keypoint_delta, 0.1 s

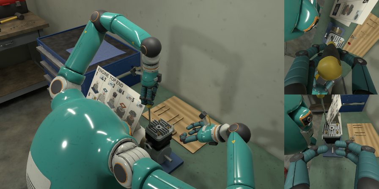R 172 730 728, -59 56 58, 71 1 70, 16, tips 0 -17 129, 12 16 130, -12 16 131. L 36 645 827, 1 100 1, 46 -1 89, 15, tips 0 18 145, 12 -20 146, -12 -8 146. Base. Camera 1017, 0 60 80, 100 0 0

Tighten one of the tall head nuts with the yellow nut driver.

R500500500496500497503500503t500499500i500500500m500500500 L499499500499500482502500516t500485494i500513496m500512494
